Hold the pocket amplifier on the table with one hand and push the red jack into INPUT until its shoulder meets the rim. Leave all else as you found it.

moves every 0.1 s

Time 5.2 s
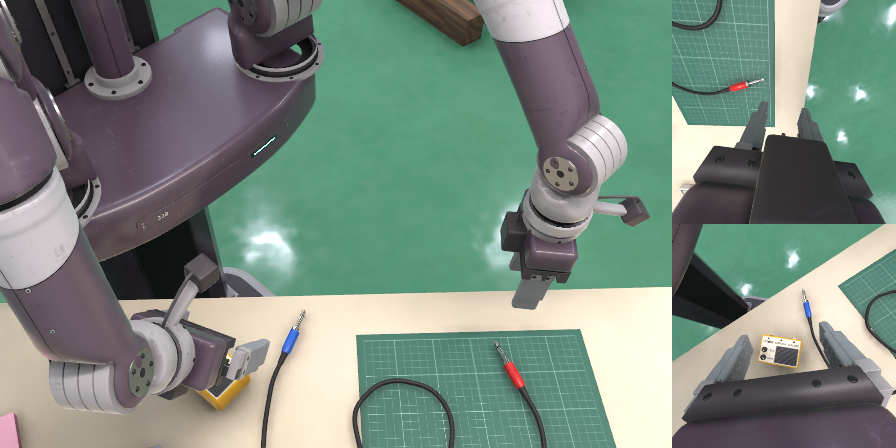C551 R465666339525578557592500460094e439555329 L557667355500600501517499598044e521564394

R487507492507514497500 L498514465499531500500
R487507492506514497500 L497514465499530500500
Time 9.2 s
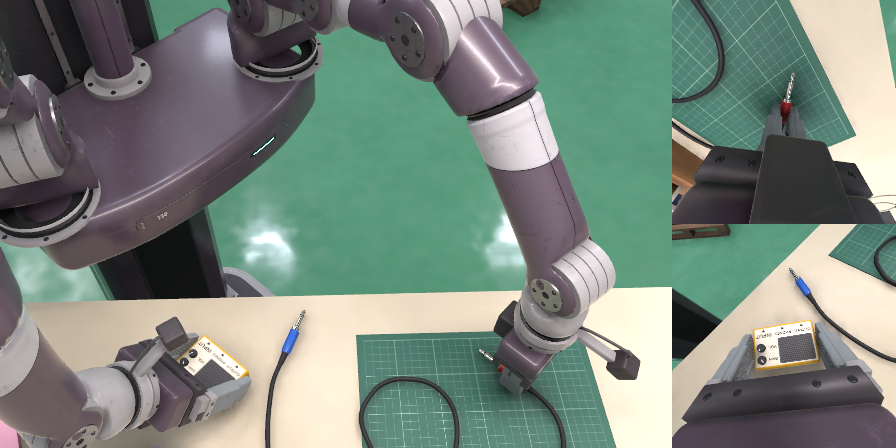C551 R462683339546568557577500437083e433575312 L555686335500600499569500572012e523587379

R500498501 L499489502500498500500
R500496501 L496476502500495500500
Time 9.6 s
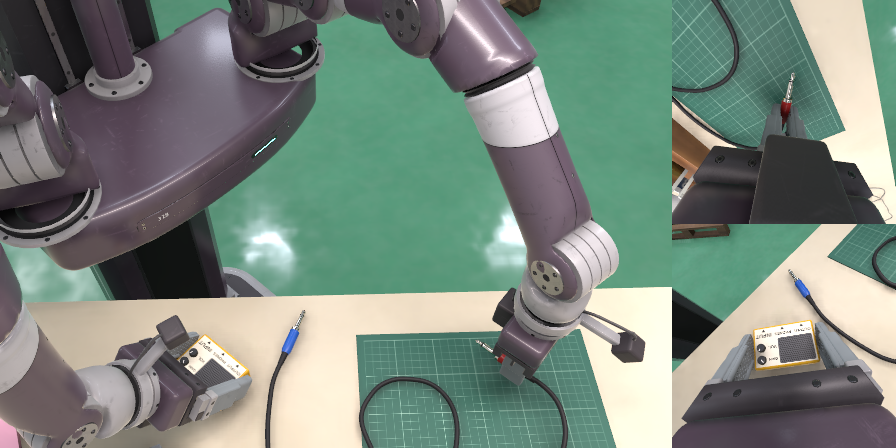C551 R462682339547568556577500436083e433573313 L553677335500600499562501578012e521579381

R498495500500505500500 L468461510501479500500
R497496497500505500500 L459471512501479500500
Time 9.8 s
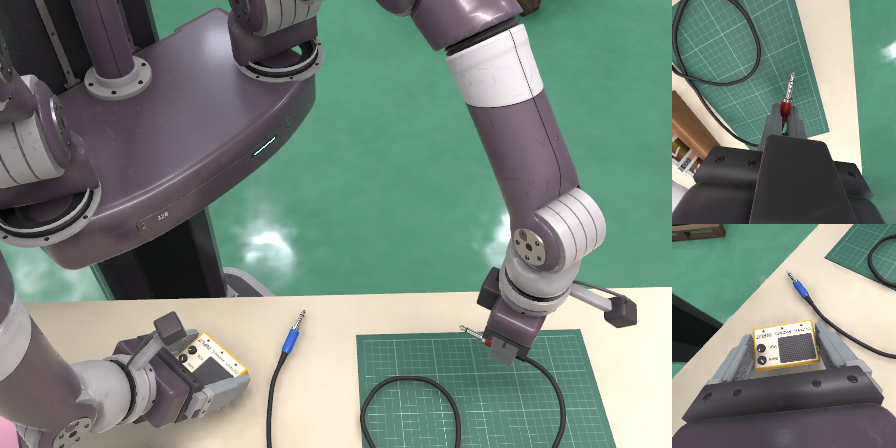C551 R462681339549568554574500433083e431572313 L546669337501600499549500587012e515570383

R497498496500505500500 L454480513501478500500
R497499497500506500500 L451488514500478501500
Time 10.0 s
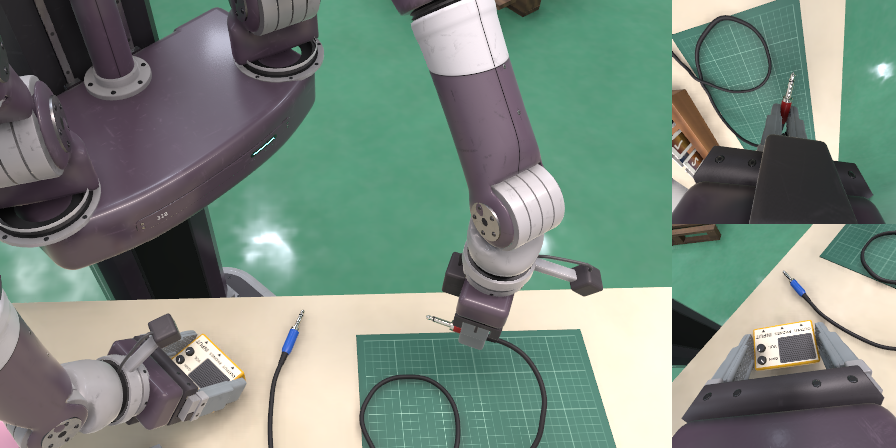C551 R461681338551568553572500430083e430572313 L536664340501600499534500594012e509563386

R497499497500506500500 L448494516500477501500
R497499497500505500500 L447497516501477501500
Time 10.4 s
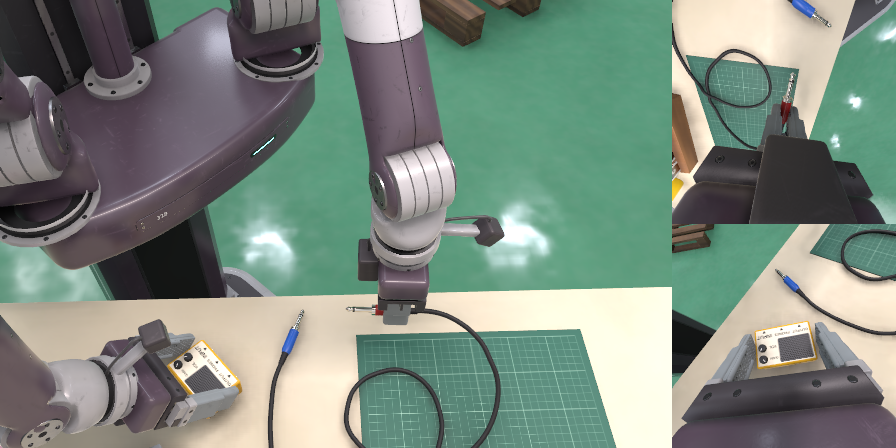C551 R460681336555568548566500425083e427572313 L513663346501600500499500600012e497555390

R498501498500504500500 L449501516500478501500
R499502499499502500490 L449504516500478501500
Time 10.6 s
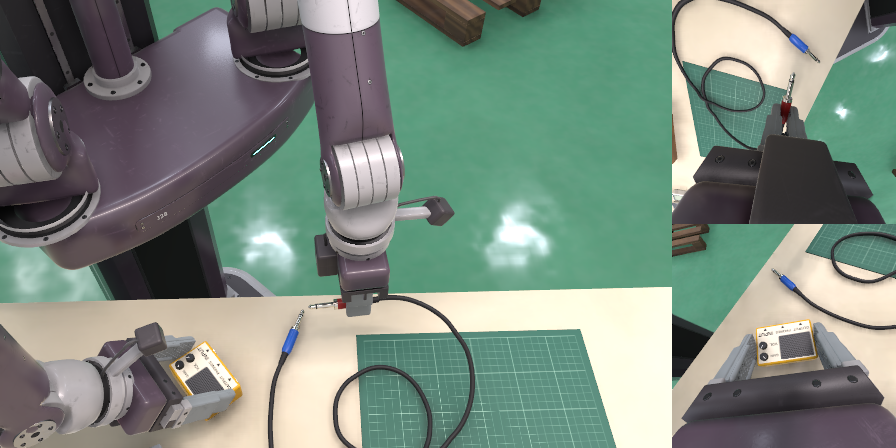C551 R460681336557568547564500423079e425572313 L505663348501600499487501599012e491552391

R499503500499501500490 L449510515501478501500
R499505500500500500490e499503500 L452518513501478501500e476503490
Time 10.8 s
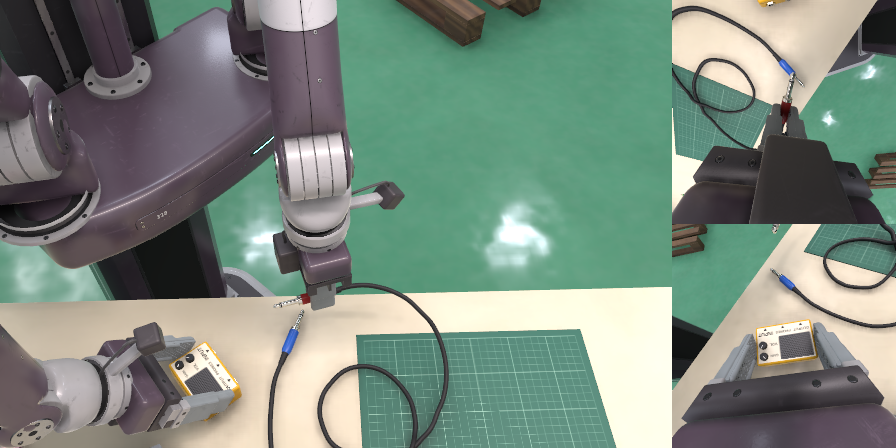C551 R460681335557568546562500422079e425573313 L491665353501600500466500594012e485552391

R499506500e501505497 L459529512500477500500
R499507500499500501500e501505496 L469537509500479500500
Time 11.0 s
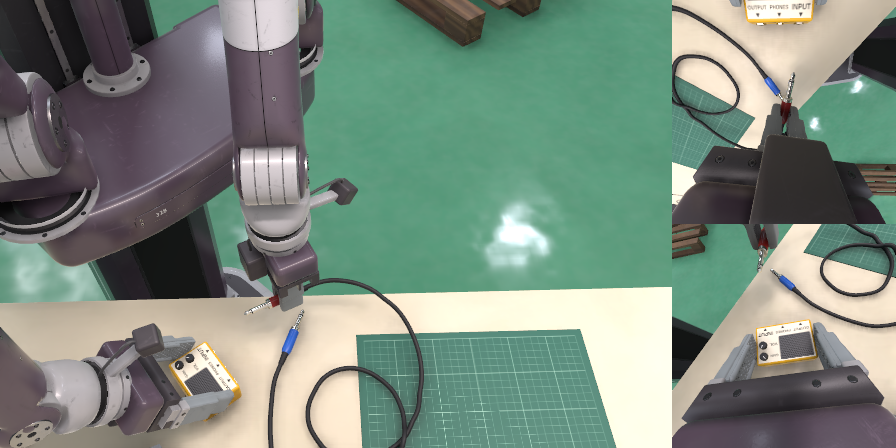C551 R460681335558567546562500422079e425573312 L482672355501600500450500587012e480554387

R500508500e502505497 L478534504500485501500
R500509500 L485526499499491501500
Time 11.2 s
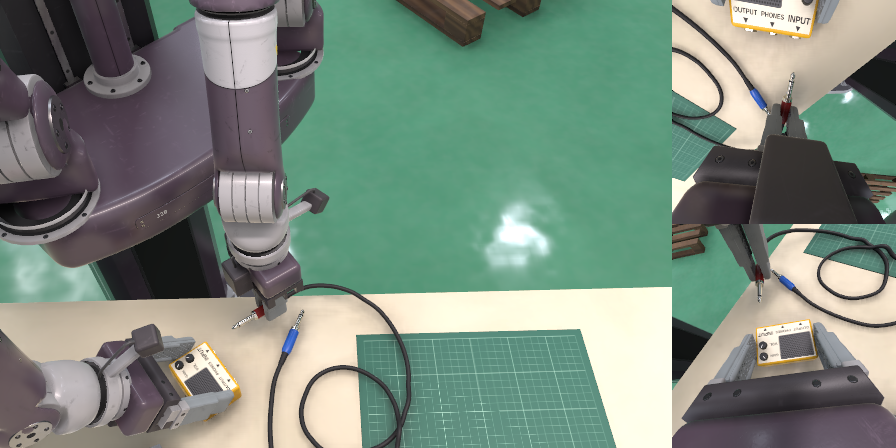C551 R460681335558567546562500422079e425573312 L477680356501600501440500580012e477559383

R500510500 L490517497
L495511497
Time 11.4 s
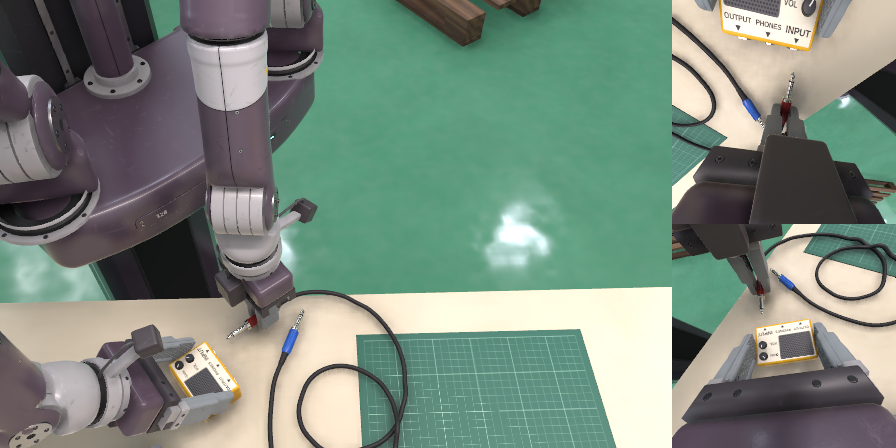C551 R460682335558567546562500422080e425574312 L474684356500600500438500578012e476562380

L498505498
L499501499
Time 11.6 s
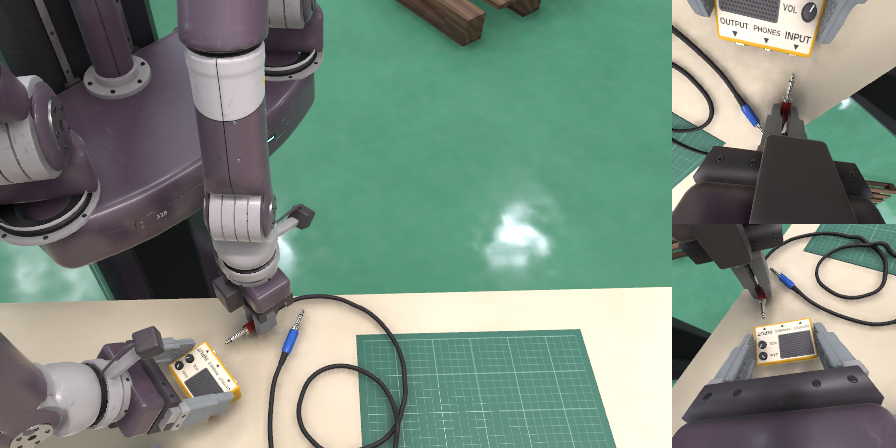C551 R460682335558567546562500422079e425574311 L474685355500600500438500578012e475564379

hold
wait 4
L501500499
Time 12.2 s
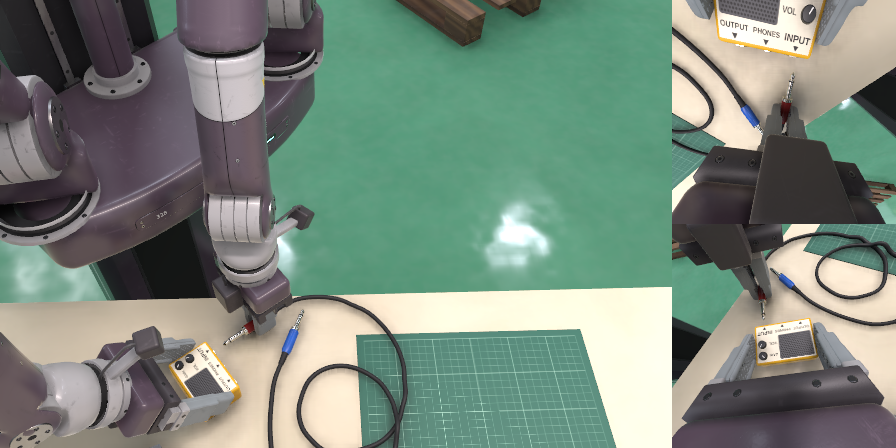C551 R460682335558567546562500422079e425574311 L474685355500600500438500578012e475564379

hold
hold
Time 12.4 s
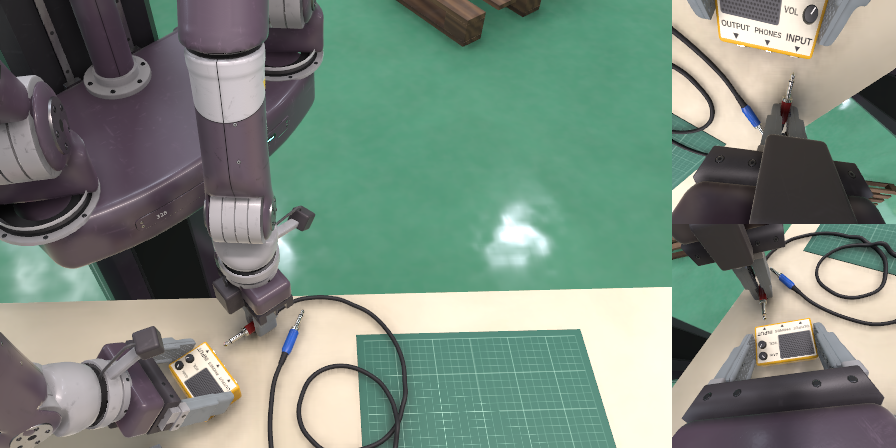C551 R460682335558567546562500422079e425574311 L474685355500600500438500578012e475564379

hold
L498499497
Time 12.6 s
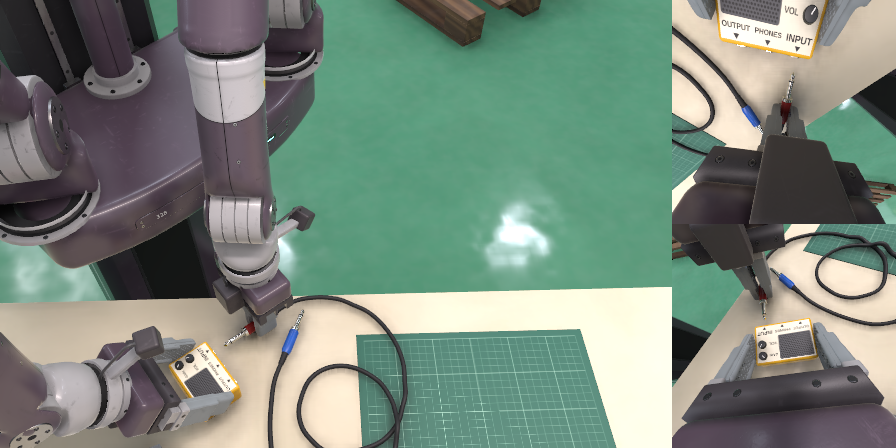C551 R460682335558567546562500422079e425574311 L474685355500600500438500578012e475564379

L497499494
L498499495
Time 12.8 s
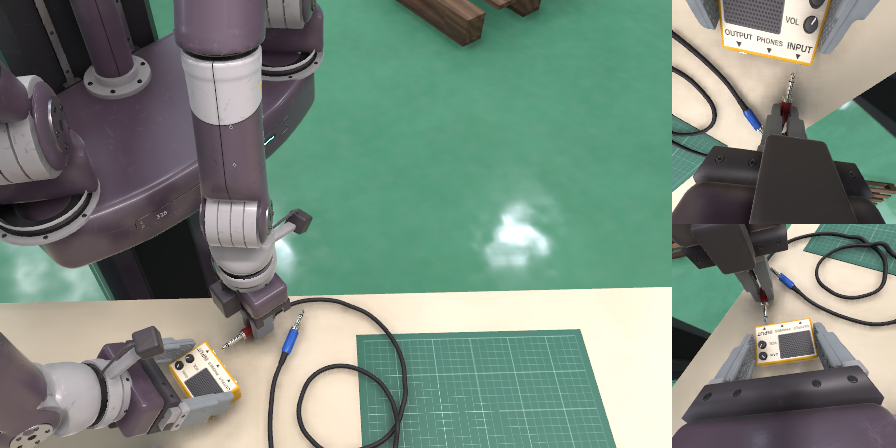C551 R460682335558567546562500422079e425574311 L473685353500600500438500578012e475564379

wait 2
L500499500
hold
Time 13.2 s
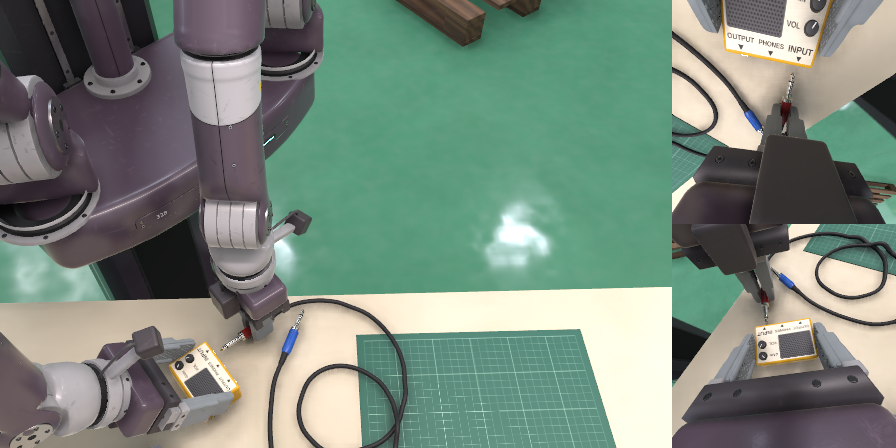C551 R460682335558567546562500422079e425574311 L473685353500600500438500578012e475564379

hold
L497499497
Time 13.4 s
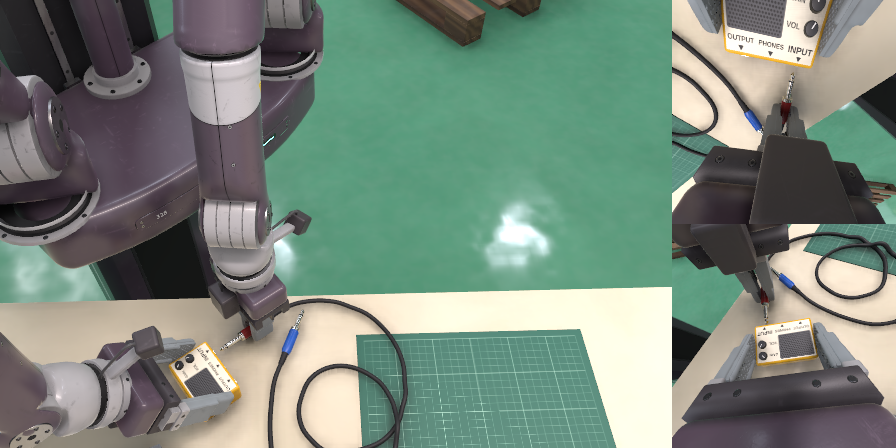C551 R460682335558567546562500422079e425574311 L473685353500600500438500578012e475564379

L493499495
L492500495
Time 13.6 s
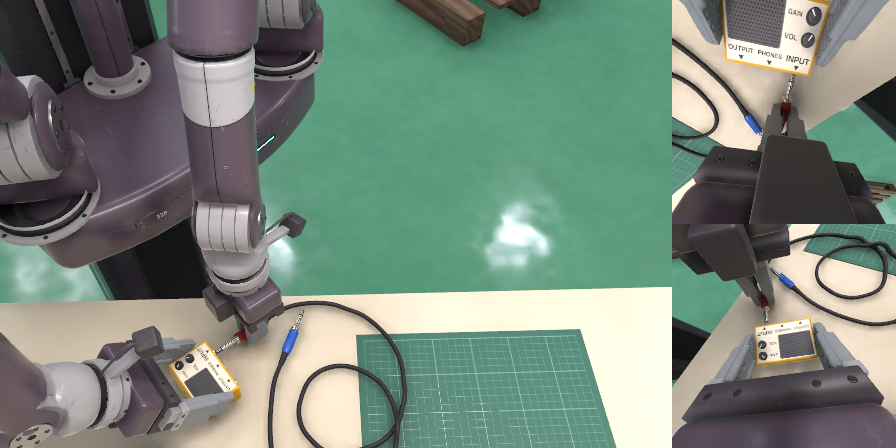C551 R460682335558567546562500422079e425574311 L471685351500600500438500578012e474564379

L494500495
L496500497
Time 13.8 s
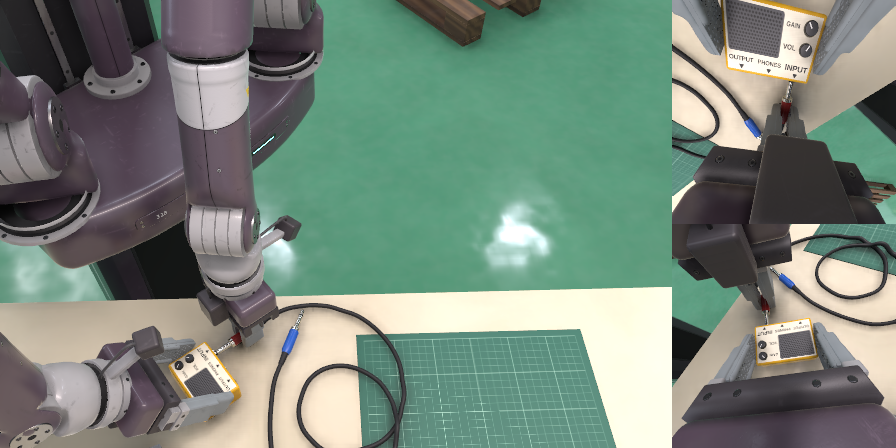C551 R460682335558567546562500422079e425574312 L470685350500600500438500578012e473565378

hold
hold
L497500498
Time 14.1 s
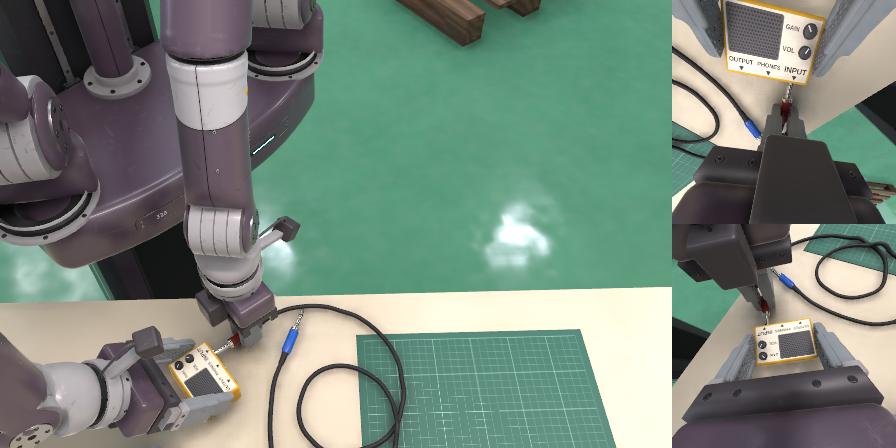C551 R460682335558567546562500422079e425574311 L469685350500600500438500578012e472565378

L493500495500499500500
L491500494
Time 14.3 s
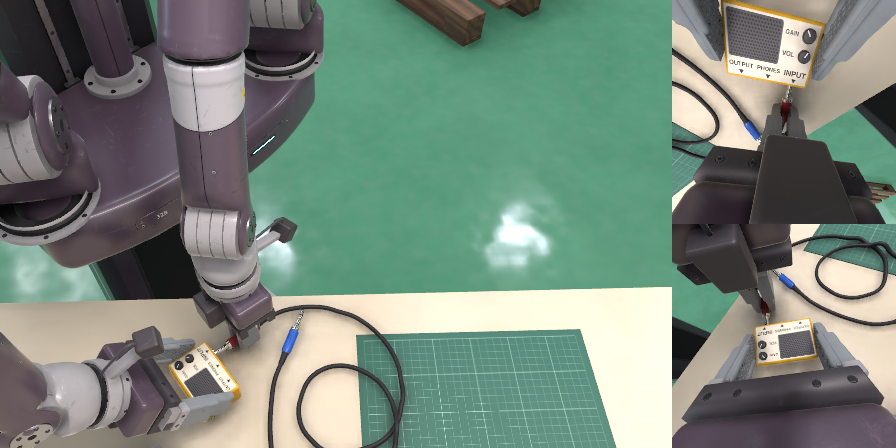C551 R460682335558567546562500422079e425574311 L468685349500600500437500578012e472565378

L491499493
L490499492500500501500
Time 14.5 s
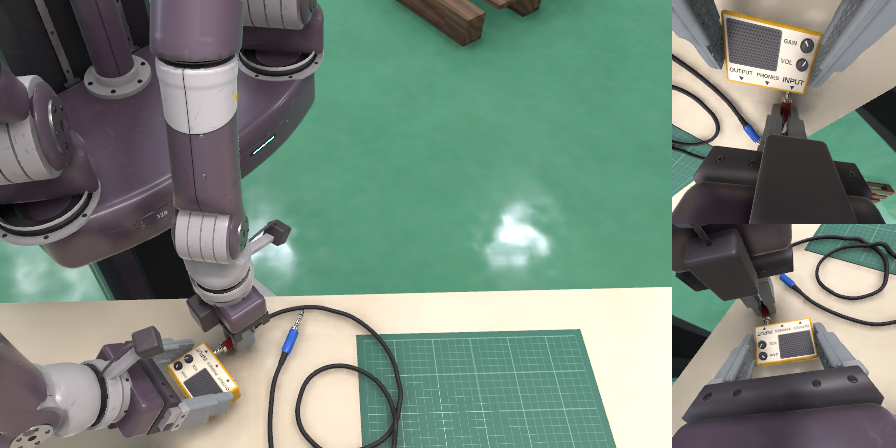C551 R459682335557567547563500422079e425574311 L467685349501600500437500577012e471566378

R501507501 L489499491
L489499490
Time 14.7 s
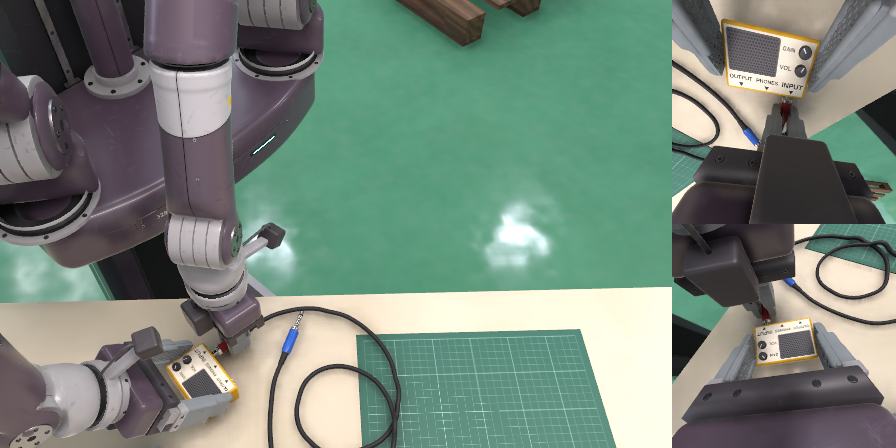C551 R459682335557568547563500423079e425574311 L465685347501600501436499577012e469567377

L491499492
L493499493
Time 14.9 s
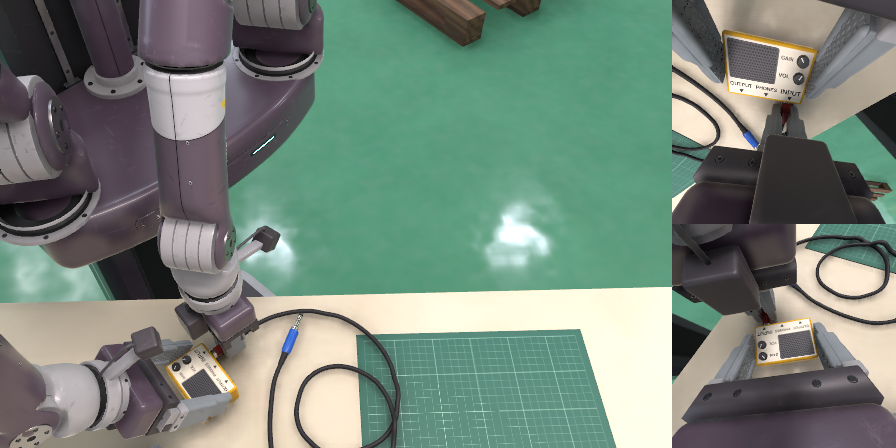C551 R459682335557568547563500423079e425574311 L464685347501600501436499577012e469567377

L493499493
hold
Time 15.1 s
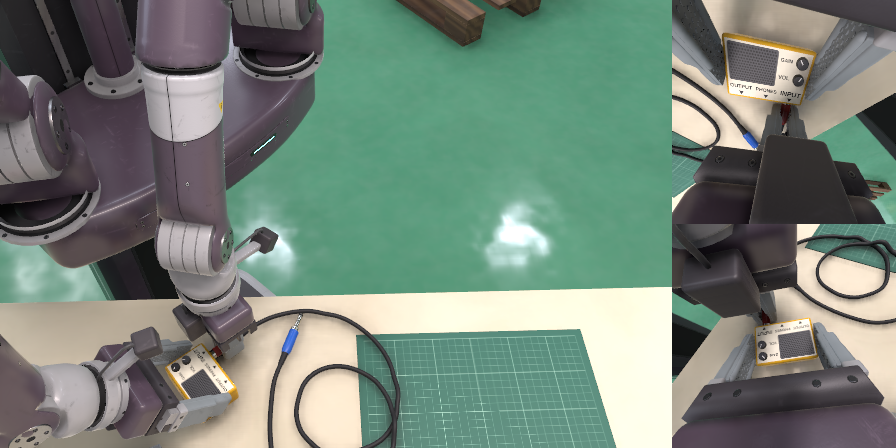C551 R459682335557568547563500423079e425574311 L464685346501600502436499577012e468567377

hold
hold
R503505502 L498499497
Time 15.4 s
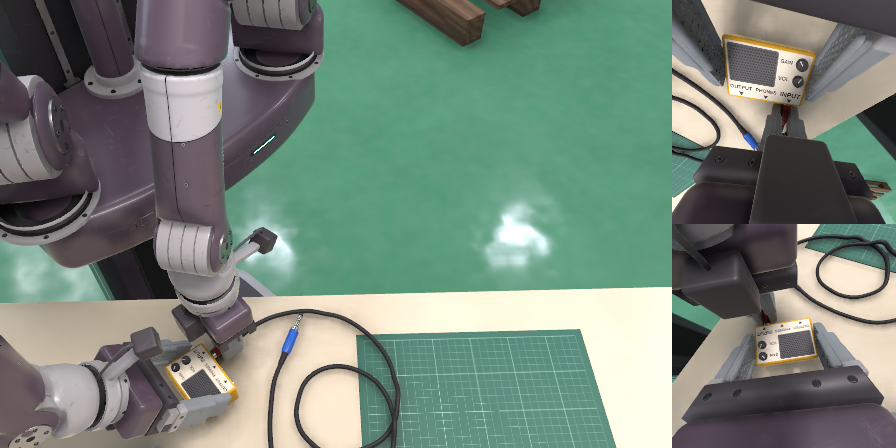C551 R459682335557568547563500423079e425574311 L464685346501600502436499577012e468567376

R503504502 L501499499498501501500
R503502502 L504499502
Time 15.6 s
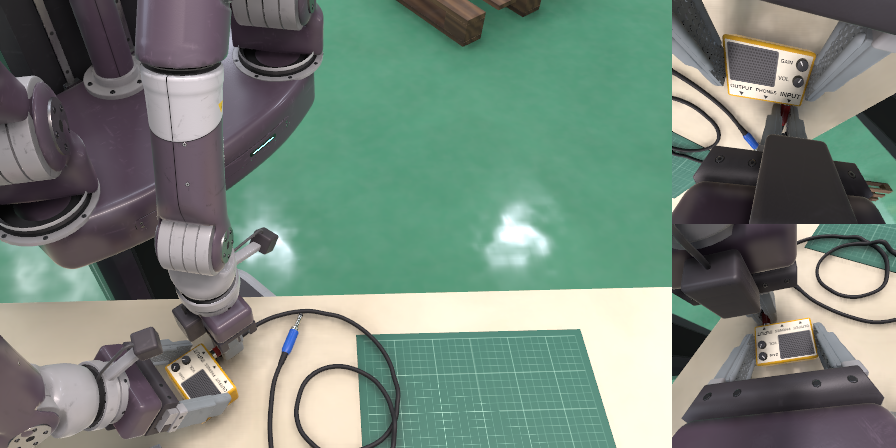C551 R459682335557568546563500423079e425573312 L464685346501600501437500577012e469567377

R503501502 L505499503499501501500
L505498504
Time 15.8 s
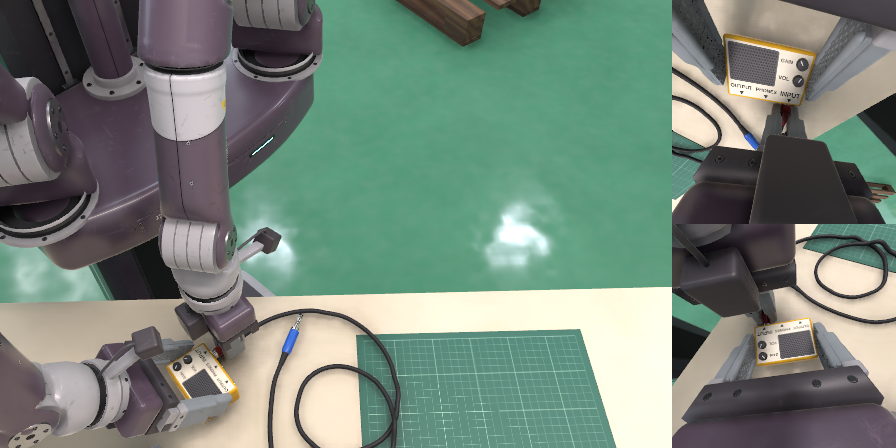C551 R459682335557568546562500422079e425573312 L464685346500600500437500578012e469567377

hold
R499501501
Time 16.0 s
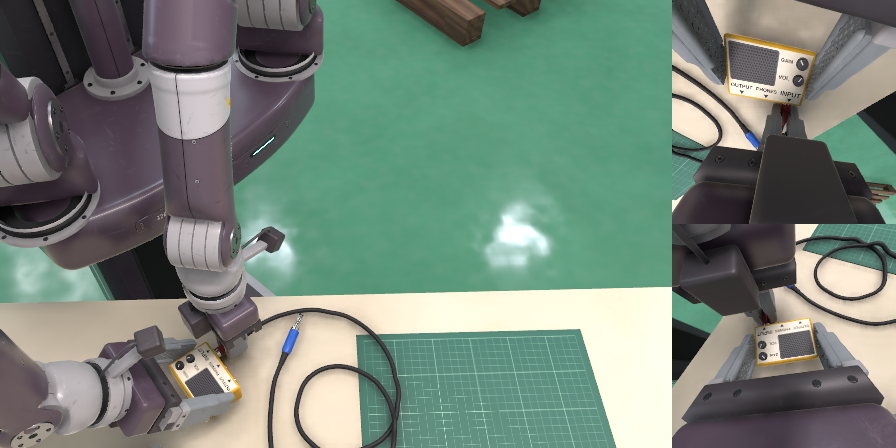C551 R460682335558568546562500421079e425574312 L465685346500600500438500578012e470566377

hold
hold
L500499501500500500516
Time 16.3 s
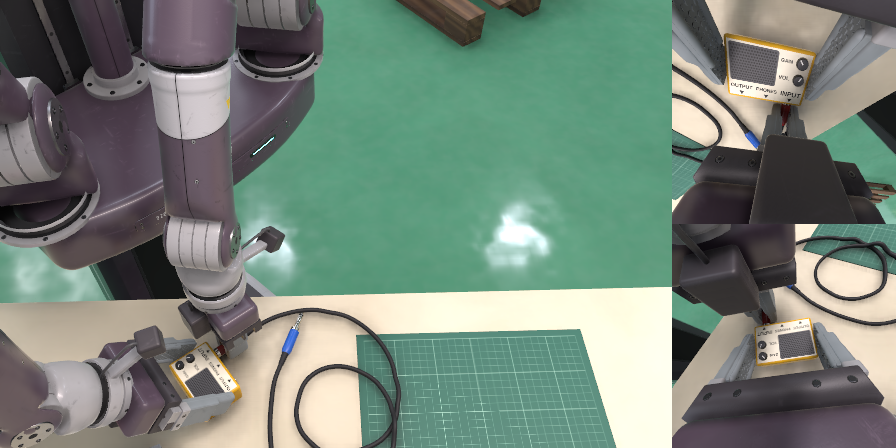C551 R460682335558568546562500421079e425574312 L465685346500600500438500578012e470566377

R499501501499499501515 L499499501
hold
